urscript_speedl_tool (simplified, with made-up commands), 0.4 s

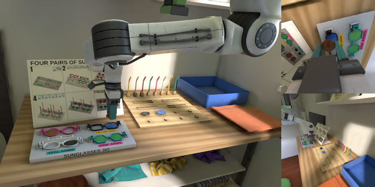R -91 432 802, 0 100 0, 34 0 -94, 46. Base. Camera 508, 3 37 93, 100 -9 0

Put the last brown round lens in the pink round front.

speedl(in_tool([-0.244, 0.025, 0.002, 0.00, -0.01, -0.01]), a=5)
rq_move(144)
set_base([0.000, 0.000, 0.000])
